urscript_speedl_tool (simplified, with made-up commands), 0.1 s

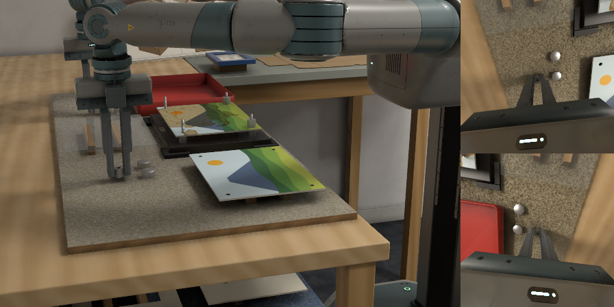R -328 417 1659, 0 100 0, -97 0 -26, 17. L -206 418 1202, 0 100 0, 97 0 26, 17. Base. Camera 452, 0 31 95, 100 1 0

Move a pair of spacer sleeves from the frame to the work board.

right: speedl(in_tool([0.001, 0.000, 0.004, 0.00, 0.00, 0.00]), a=5)
right: rq_move(229)
left: speedl(in_tool([-0.001, 0.000, 0.005, 0.00, 0.00, 0.00]), a=5)
left: rq_move(230)
set_base([0.000, 0.000, 0.00])
